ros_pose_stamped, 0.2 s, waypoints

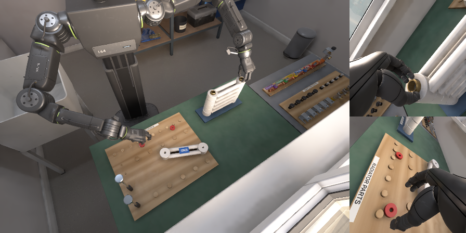R 475 -9 852, 0 2 -100, 15 99 2, 65, tips 12 0 105, 20 78 105, 5 78 105, -8 33 56, -17 33 50. L 373 607 990, 0 11 -99, -100 -2 0, 25, tips 13 -19 105, 20 -56 106, 5 -57 105, -8 -36 47, -18 -36 42. Base. Camera 875 8 1642, -50 21 -84, 35 94 2
right_pose: {position: {x: 0.4750, y: -0.0087, z: 0.8524}, orientation: {x: -0.077, y: -0.997, z: -0.009, w: 0.002}}
right_gripper: {position: 0.0652}
right_thumb: {thumb_x: 0.0124, thumb_y: 0.0001, thumb_z: 0.1048}
right_index: {index_x: 0.0202, index_y: 0.0782, index_z: 0.1049}
right_middle: {middle_x: 0.0048, middle_y: 0.0777, middle_z: 0.1051}
right_ring: {ring_x: -0.0080, ring_y: 0.0334, ring_z: 0.0559}
right_little: {little_x: -0.0175, little_y: 0.0331, little_z: 0.0498}
left_pose: {position: {x: 0.3728, y: 0.6075, z: 0.9902}, orientation: {x: -0.714, y: 0.698, z: 0.040, w: 0.038}}
left_gripper: {position: 0.0251}
left_thumb: {thumb_x: 0.0126, thumb_y: -0.0187, thumb_z: 0.1047}
left_index: {index_x: 0.0203, index_y: -0.0561, index_z: 0.1056}
left_middle: {middle_x: 0.0053, middle_y: -0.0565, middle_z: 0.1055}
left_ring: {ring_x: -0.0083, ring_y: -0.0361, ring_z: 0.0469}
left_little: {little_x: -0.0182, little_y: -0.0355, little_z: 0.0424}
base: {forward: 0.0000, left: 0.0000, turn_left: 0.000}

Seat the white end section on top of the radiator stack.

right_pose: {position: {x: 0.4750, y: -0.0088, z: 0.8524}, orientation: {x: -0.077, y: -0.997, z: -0.009, w: 0.002}}
right_gripper: {position: 0.0658}
right_thumb: {thumb_x: 0.0125, thumb_y: 0.0004, thumb_z: 0.1047}
right_index: {index_x: 0.0202, index_y: 0.0783, index_z: 0.1049}
right_middle: {middle_x: 0.0048, middle_y: 0.0779, middle_z: 0.1051}
right_ring: {ring_x: -0.0081, ring_y: 0.0338, ring_z: 0.0554}
right_little: {little_x: -0.0173, little_y: 0.0332, little_z: 0.0499}
left_pose: {position: {x: 0.3728, y: 0.6075, z: 1.0051}, orientation: {x: -0.714, y: 0.698, z: 0.041, w: 0.038}}
left_gripper: {position: 0.0420}
left_thumb: {thumb_x: 0.0126, thumb_y: -0.0092, thumb_z: 0.1047}
left_index: {index_x: 0.0203, index_y: -0.0681, index_z: 0.1056}
left_middle: {middle_x: 0.0053, middle_y: -0.0671, middle_z: 0.1055}
left_ring: {ring_x: -0.0083, ring_y: -0.0351, ring_z: 0.0499}
left_little: {little_x: -0.0182, little_y: -0.0345, little_z: 0.0454}
